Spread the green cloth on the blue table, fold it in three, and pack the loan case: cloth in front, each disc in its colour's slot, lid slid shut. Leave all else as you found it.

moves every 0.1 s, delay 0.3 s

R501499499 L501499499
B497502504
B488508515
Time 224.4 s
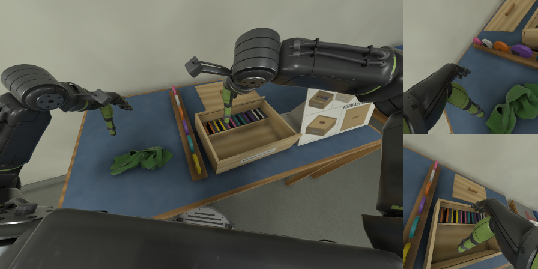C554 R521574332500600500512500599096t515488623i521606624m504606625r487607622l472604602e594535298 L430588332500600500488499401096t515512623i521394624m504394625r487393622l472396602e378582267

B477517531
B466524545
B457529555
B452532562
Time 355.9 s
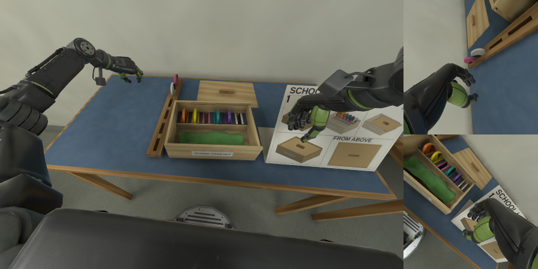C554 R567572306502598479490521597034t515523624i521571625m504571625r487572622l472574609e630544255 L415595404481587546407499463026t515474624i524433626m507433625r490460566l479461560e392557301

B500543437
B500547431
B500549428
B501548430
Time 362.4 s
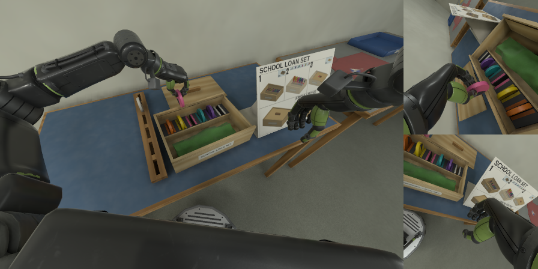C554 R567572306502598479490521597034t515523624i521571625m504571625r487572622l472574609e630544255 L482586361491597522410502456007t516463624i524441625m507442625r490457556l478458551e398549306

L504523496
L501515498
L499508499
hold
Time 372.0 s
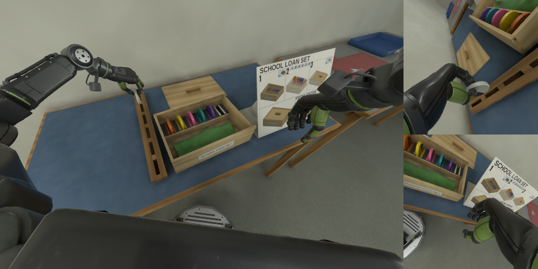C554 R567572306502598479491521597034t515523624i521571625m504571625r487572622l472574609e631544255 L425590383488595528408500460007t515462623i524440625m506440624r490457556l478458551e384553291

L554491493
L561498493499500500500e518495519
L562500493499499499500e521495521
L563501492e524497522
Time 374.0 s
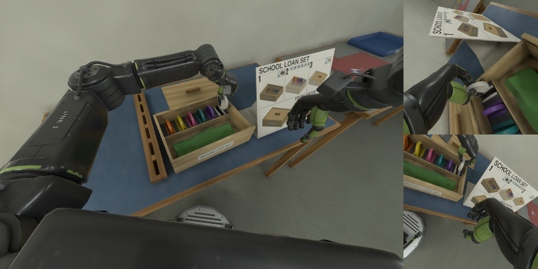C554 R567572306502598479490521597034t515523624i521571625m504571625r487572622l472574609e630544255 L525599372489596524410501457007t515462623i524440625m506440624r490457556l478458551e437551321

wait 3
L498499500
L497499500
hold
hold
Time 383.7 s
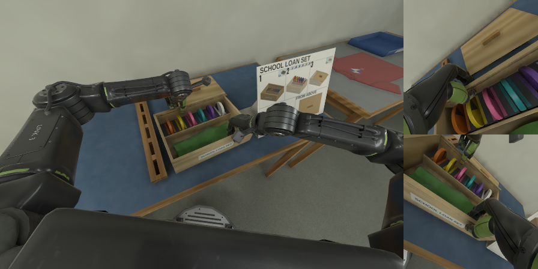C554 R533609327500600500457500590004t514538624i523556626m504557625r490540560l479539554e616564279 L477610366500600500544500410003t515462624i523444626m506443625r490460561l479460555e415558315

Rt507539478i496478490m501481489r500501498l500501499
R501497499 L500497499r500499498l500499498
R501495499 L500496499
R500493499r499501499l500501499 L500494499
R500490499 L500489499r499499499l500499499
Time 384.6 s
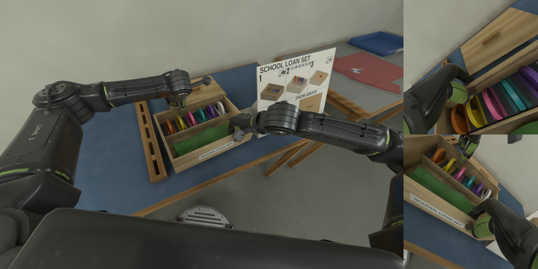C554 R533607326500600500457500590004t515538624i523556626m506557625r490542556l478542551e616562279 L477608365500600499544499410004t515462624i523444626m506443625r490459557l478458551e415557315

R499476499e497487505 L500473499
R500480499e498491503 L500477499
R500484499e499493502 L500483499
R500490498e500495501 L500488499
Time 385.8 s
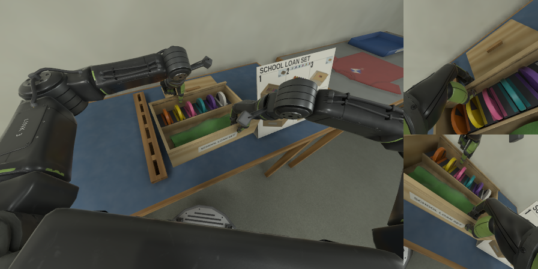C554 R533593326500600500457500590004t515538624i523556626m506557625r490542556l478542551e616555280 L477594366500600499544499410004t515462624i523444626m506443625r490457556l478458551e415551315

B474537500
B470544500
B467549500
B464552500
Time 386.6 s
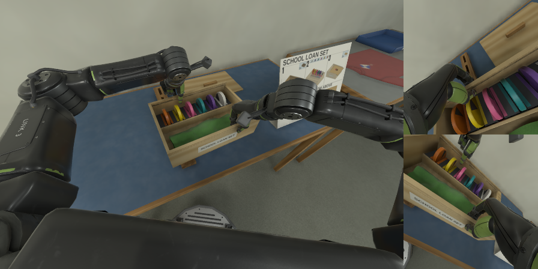C554 R533593326500600500457500590004t515538624i523556626m506557625r490542556l478542551e616555280 L477594365500600499544499410004t515462624i523444626m506443625r490457556l478458551e415551315

B473539500
B478532500
B484523500
B491513500
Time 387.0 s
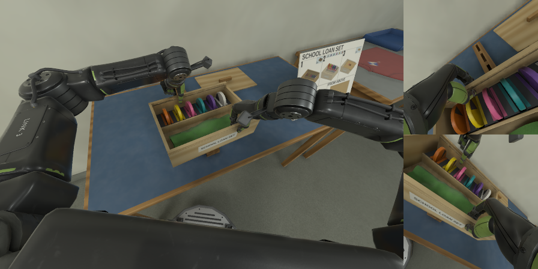C554 R533593327501600500457500590004t515538624i523556626m506557625r490542556l478542551e617555281 L477594366501600500544499410003t515462624i523444626m506443625r490457556l478458551e417551316

hold
hold
hold
hold
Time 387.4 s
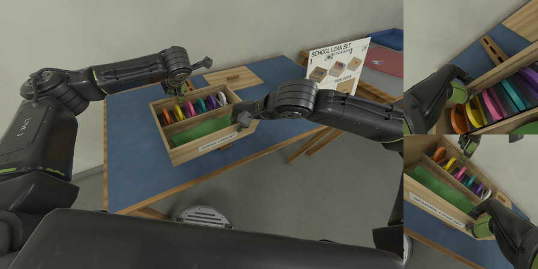C554 R534593327501600500457500590004t515538624i523556626m506557625r490542556l478542551e617555281 L477594366501600499544499410003t515462624i523444626m506443625r490457556l478458551e417551316

hold
hold
hold
hold
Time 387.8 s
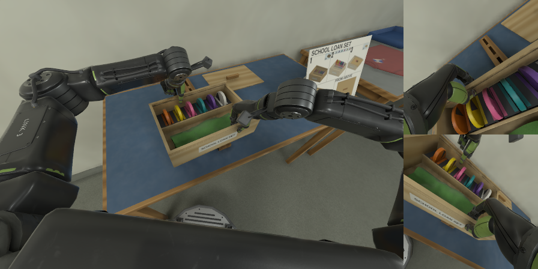C554 R533593326500600500457500590004t515538624i523556626m506557625r490542556l478542551e615555280 L477594366500600499544499410004t515462624i523444626m506443625r490457556l478458551e415551315

hold
hold
R495497499 L495495499
R488497500 L488495499
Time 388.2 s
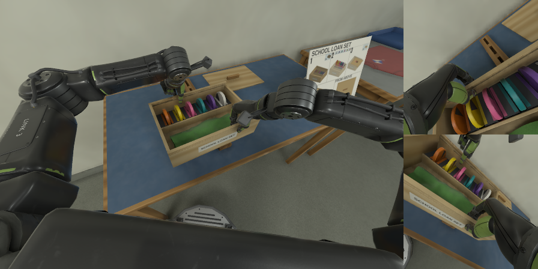C554 R533593326500600500457500590004t515538624i523556626m506557625r490542556l478542551e616555281 L477594366500600499544499410004t515462624i523444626m506443625r490457556l478458551e415551315

R479497501 L479496501
R472497502 L472496503
R465497503 L465496504
R460497504 L460496504
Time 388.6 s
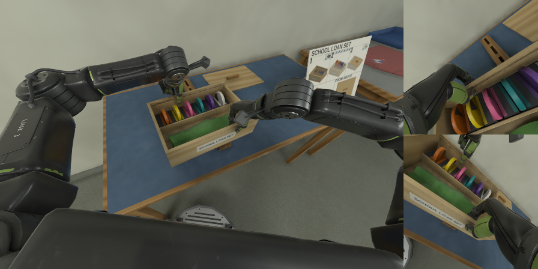C554 R529593327500600500457500590004t515538624i523556626m506557625r490542556l478542551e612555285 L473594366500600499544499410003t515462624i523444626m506443625r490457556l478458551e411551313

R458497504t505539478r500501500 L458496504e471497481
R458497504 L458495504
R459497503e462498521 L460495504
R460498503e462496518 L461496504t503464479
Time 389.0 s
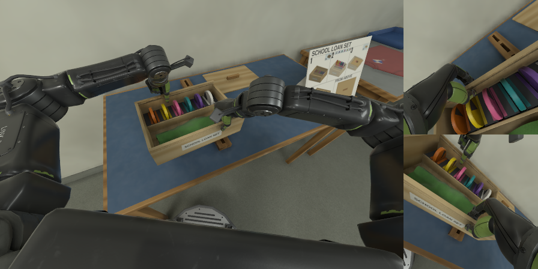C554 R514593329500600499457501590004t515538624i523556626m506557625r490542556l478542551e598556296 L458594368500600499544499410003t515462624i523444626m506443625r490457556l478458551e400551306

R461499504e463499515 L462497504
R463501504e464502512 L463499504
R465503503e466502509 L465501504501500500500
R468506502e468503507 L468504503
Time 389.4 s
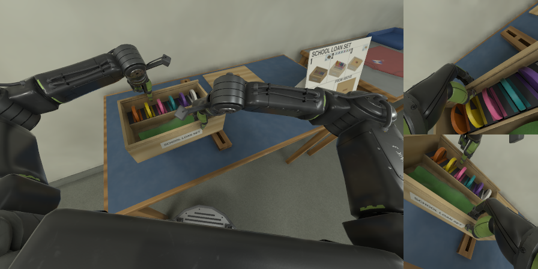C554 R496594331501600499457501590004t514538624i523556626m506557625r490543556l478542551e581555305 L440595371501600499544499410003t514462624i523444626m506443625r490457556l478458551e390551297

R473508502e472503505 L473506502
R480511501 L480509501
R487511500 L488509501
R494514499 L495511500
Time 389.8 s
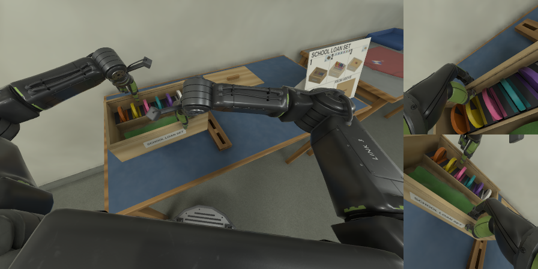C554 R481597333501600499457501590004t514538624i523556626m506557625r490543556l478542551e567557308 L425598373501600499544499410003t514462624i523444626m506444625r490457556l478458551e385553291

R499515499 L499512499
R501512499 L500510499
R501509498 L501507498
R501506498 L501504498
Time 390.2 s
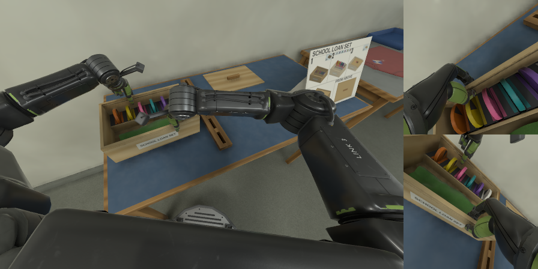C554 R476604334501600499457501590004t514538624i523556626m506557625r490543556l478542551e564560308 L420605374500600499544499410003t514462624i523444626m506444625r490457556l478458551e384555289

R501503498 L501501498
hold
R501498499 L501496499
hold
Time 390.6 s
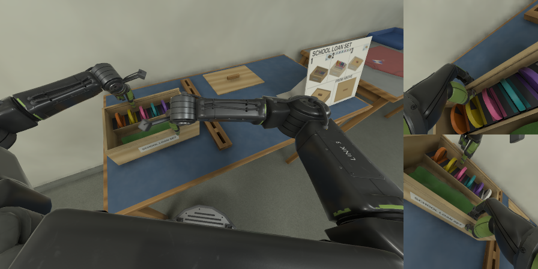C554 R476608334501600499457501590004t514538624i523556626m506557625r490543556l478542551e564563308 L419609374500600499544499410003t514462624i523444625m506444625r490457556l478458551e383556289

hold
hold
hold
hold
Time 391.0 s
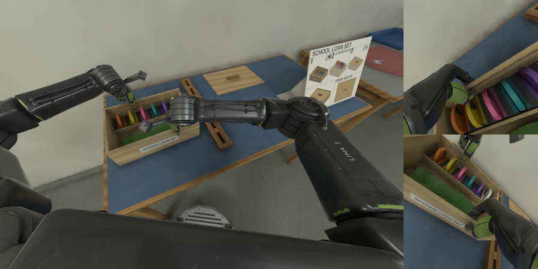C554 R476609334501600500457501590004t514538624i523556626m506557625r490543556l478542551e564563308 L419610374500600500544499410003t514462624i523444625m506444625r490457556l478458551e383556289

L502495498
hold
R501497498
L502495498
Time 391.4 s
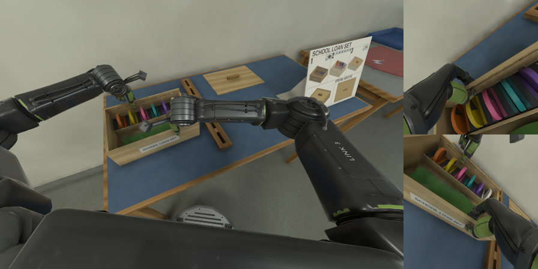C554 R476609334501600500457501590004t514538624i523556626m506556625r490543556l478542551e564563308 L419610374500600500544499410003t514462624i523444625m506444625r490457556l478458551e384556289

hold
L502495498
R501499499 L502497498
R501501499 L502498498
R501503499 L502500498
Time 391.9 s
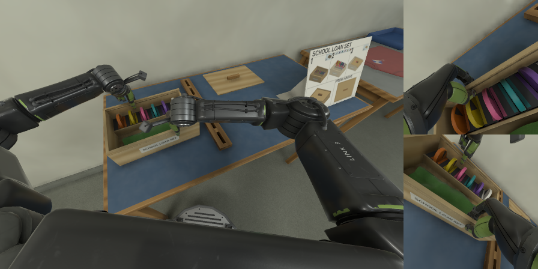C554 R476609334501600500457501590004t514538624i523556626m506556625r490543556l478542551e564563308 L420610373500600500544500410003t514462624i523444626m506443625r490457556l478458551e384556289

R501497499 L501495499
hold
hold
hold
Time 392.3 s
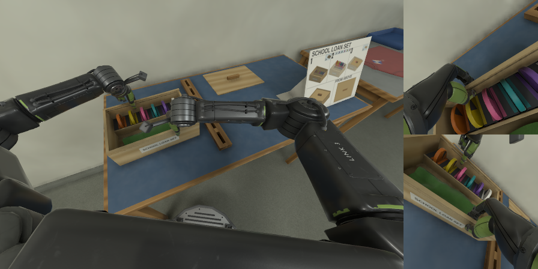C554 R476609335501600500457501590004t514538624i523556626m506556625r490543556l478542551e564563308 L420610374500600500544499410003t514462623i523444625m506444625r490457556l478458551e384556289

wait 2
R501499498 L502497498
R501501498t504531486i497484493m499486493 L502501498t502472487i498516494m499516492
Rt501511497i499494498m500495498 Lt500490497i499505498m500506498
R501501498500500500500t500499500i500501500m500501500 Lt500501500i499499500m500499500
Rt500497500i500503500m500503500 Lt500503500i498497500m499497500
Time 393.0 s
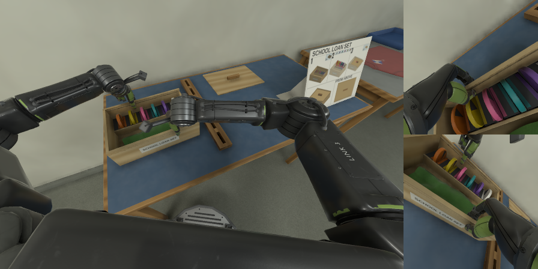C554 R476609335500600500457500590004t514538624i523556626m506556625r490543556l478542551e564563308 L419610374500600500544500410004t514462624i524444626m506444625r490457556l478458551e384557289

Rt500495500i500505500m500505500 Lt500504500i500495500m499495500
Rt501491499i500509499m500509499r500498504l501498502 Lt501508500i500492499m500492499r500502504l501502503
Rt501493500r500499503l500499503 Lr500501503l501503504
Rt501496500i500504500m500503500r500498507l501498506 Lt501504501i500496500m500497500r500502507l500501504
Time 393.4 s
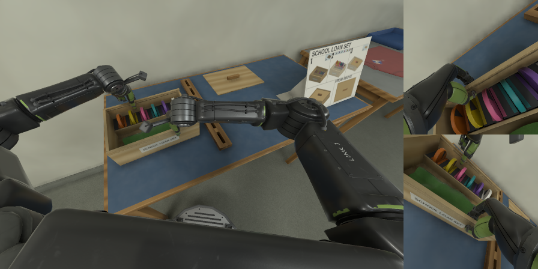C554 R476609335500600500457500590009t514535624i523559626m506559625r490543556l478542551e563563308 L420610374500600500544500410009t514465624i523441626m506441626r490457556l478458551e384557290

Rt500498500i500502500m500501500r500500504l500499503 L500498498t500503500i501497500m500498500r500500504l500501502
R501494499r500500504l501498503 L500494498i501499500r500500504l500500502
R501487499t500498500i501502500m500502500r500500502l501499503 L501487499t500502500i500498500m500498500r500500502
R501478499r500500502 L501478499r500500502l500500502
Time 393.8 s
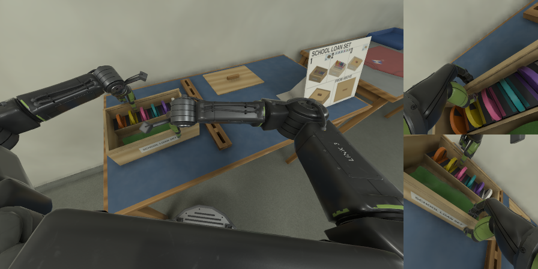C554 R476609335501600500457500590024t515528624i523567625m506566625r490541561l478540555e563564308 L420610374500600500544499410023t515472624i523434625m506434625r490459561l478460555e383557290

R501471499r500500502 L501470499i500499500r500500502
R504465499 L501465498500502500500l500500502
R508464499500502500500t500499500r500499501 L502464497500504500500t500501500i500499500m500499500r500501501
R519470500500504500500e511481500 L504468494501510500500r500501501
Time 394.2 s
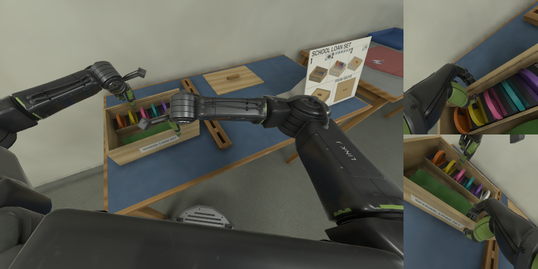C554 R476601335500600500457500590027t515526624i524568625m506568625r490541565l479539559e563559309 L420602374501600500544499410027t515474624i523432625m506432625r490459565l478460557e383554290

R530479499500507500500t500499500m500501500 L507477490501516500500e492493490
R539487499500509500500 L509485488501521500500l501501501e490494487
R544492499500510500500t500499500i500501500 L510489487501524500500t500501500m500499500e490496485
R546497499500510500500 L510493486501526500500e490500484
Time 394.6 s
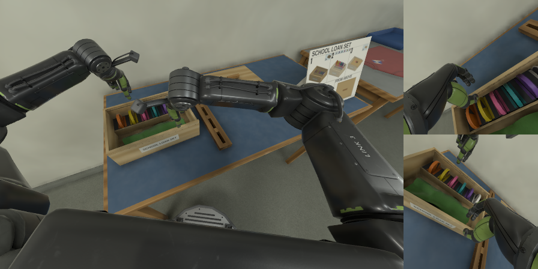C554 R483588334500600500463500593028t515525624i524569625m506568625r490540566l479539559e569551308 L421589372501600500531500405029t515475624i523431625m506431625r490460566l478460559e381551287

R546496499500510500500m500501500 L510492486501526499500i500499500e492500486
R546496499500511500500 L509492486501525499500e493500488
R546495499500511500500t500499500 L510492486501525499500e494500490
R546495499500511500500 L510492486501526499500e496500493
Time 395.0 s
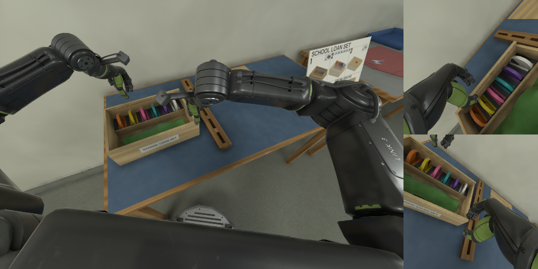C554 R502587334500600500477500597030t515524624i524569625m506569625r490540566l479539559e584551304 L425586367501600501493501400030t515476624i523431625m506430625r490460566l479461560e377550280

R546495499499510499500i500501500 L509492487501526500500t500501500m500499500e497500495
R546496499499510499500 L510493487501526500500e498500497
R546496499500511500500t500499500m500501500 L510493486501526499500i500499500e499500499
R546496499500511500500 L509493486501526499500
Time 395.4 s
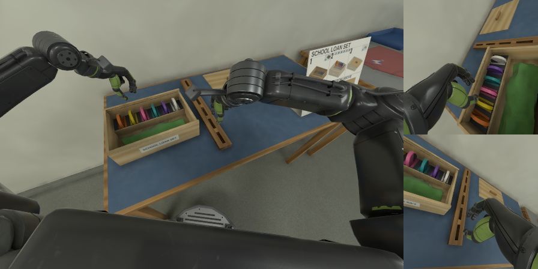C554 R519585334499600501491499600031t515524624i524569625m506570625r490540566l479539559e599551297 L428584362502600501461502408031t514476624i523430625m506430625r490460566l479461560e375551277

R546495499500510500500i500501500 L509492486501526500500t501501500m500499500
R546495499500510499500 L510492487501526500500
R546496499500511499500 L510492487501525500500
R544496499500510500500 L509493487501524499500
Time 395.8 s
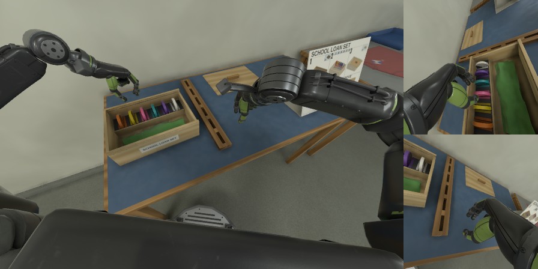C554 R542584334499600500509500600033t514523624i524571625m506571625r490540566l479539559e612551286 L433581356504600502426504433032t515477624i523429625m506429625r490460566l479461560e375551277

R540496499500509500500 L508494488501523499500
R531496499500507500500 L506495491500518500500
R520497499500505500500 L504496494500511500500
R510499499 L502497497500505500500
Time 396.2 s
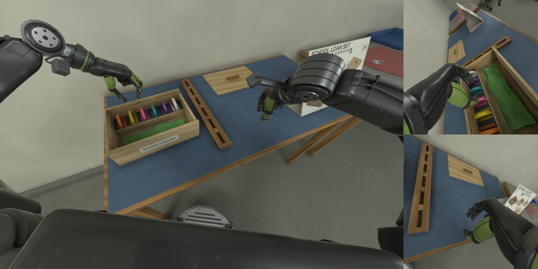C554 R560582334499600500524500597033t514523624i524571625m506571625r490540566l479539559e621551275 L437578351505600502407506465033t515477624i523429625m506429625r490460566l479461560e376551280

L501498498
hold
hold
hold
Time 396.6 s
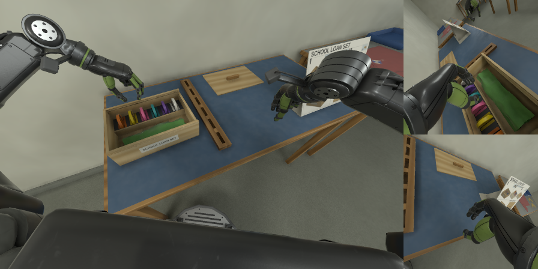C554 R566582334499600500528500596033t514523624i524571625m506571625r490540566l479539559e624551271 L438578349505600501403505474033t515477624i523429625m506429625r490460566l479461560e377552282

hold
L500500499
hold
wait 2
B500499503
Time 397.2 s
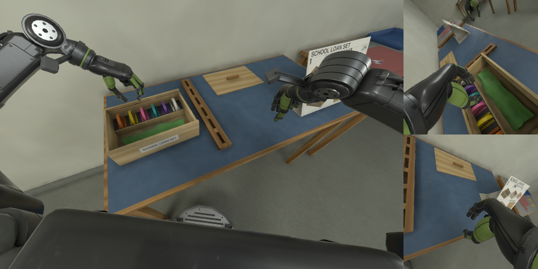C554 R566582334499600500528500596033t514523624i524571625m506571625r490540566l479539559e624551271 L438578349505600501404505474033t515477624i523429625m506429625r490460566l479461560e377552282

B502496510
B504492521
L502499500 B505489532
B507485542
B509481551
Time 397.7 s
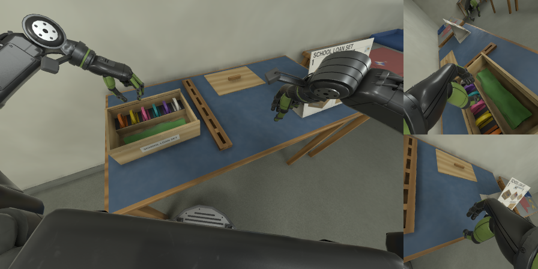C554 R566582334500600500528500596033t514523624i524571625m506571625r490540566l479539559e624551272 L438578349505600501404506474033t515477624i523429625m506429625r490460566l479461560e378552282

B511478559
R501499499 B512476567
B513475572
B514473576
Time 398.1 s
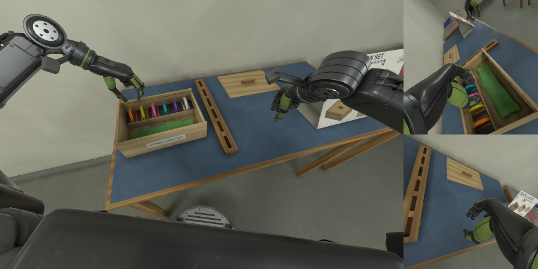C554 R566582334499600500528500596033t514523624i524571625m506571625r490540566l479539559e623552268 L438578349505600501404505474033t515477624i523429625m506429625r490460566l479461560e378552285

B514472578
B514472579
B514473578
B514474575
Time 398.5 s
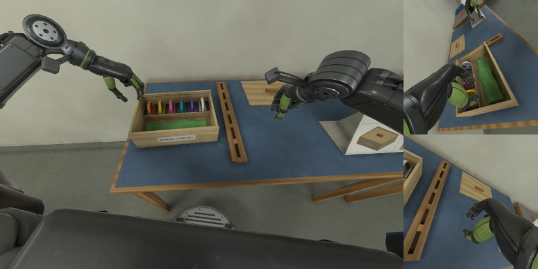C554 R566582334499600500528500596033t514523624i524571625m506571625r490540566l479539559e623551267 L438578349505600501404505474033t515477624i523429625m506429625r490460566l479461560e378552285

B513475571
B512477565
B510479558
B508482550
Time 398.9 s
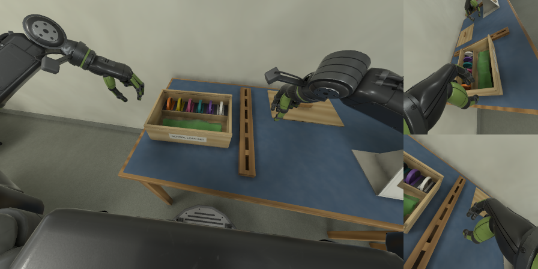C554 R566582334499600500528500596033t514523624i524571625m506571625r490540566l479539559e623551268 L438578349505600501404505474033t515477624i523429625m506429625r490460566l479461560e377552285

B507485540
B505489530
B503493520
hold
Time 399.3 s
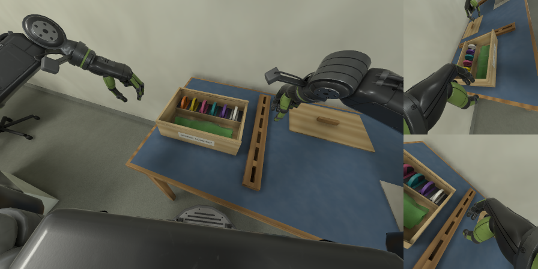C554 R566582334499600500528500596033t514523624i524571625m506571625r490540566l479539559e623551271 L437578349505600501404505474033t515477624i523429625m506429625r490460566l479461560e377552282

hold
L499499499
hold
hold
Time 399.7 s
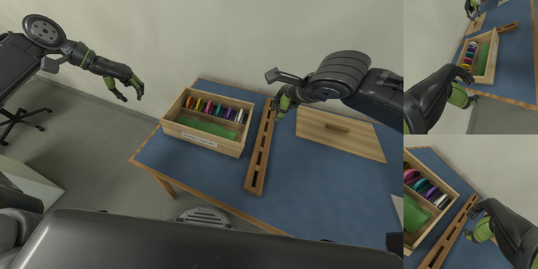C554 R566582334499600500528500596033t514523624i524571625m506571625r490540566l479539559e623551271 L438578349505600501404505474033t515477624i523429625m506429625r490460566l479461560e377552282

hold
R509501500
R519502502500501500500
R534504505500502500500
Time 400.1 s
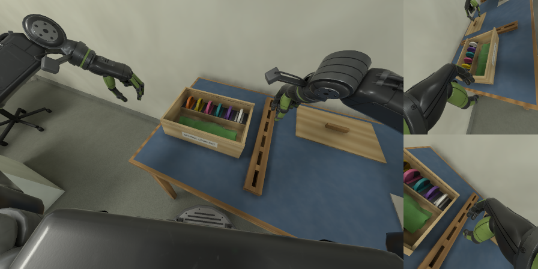C554 R566582334499600500528500596033t514523624i524571625m506571625r490540566l479539559e623551271 L438578349505600501404505474033t515477624i523429625m506429625r490460566l479461560e378552282

R546507508500502500500
R554508509500502500500
R556509509500503500500
R556509509
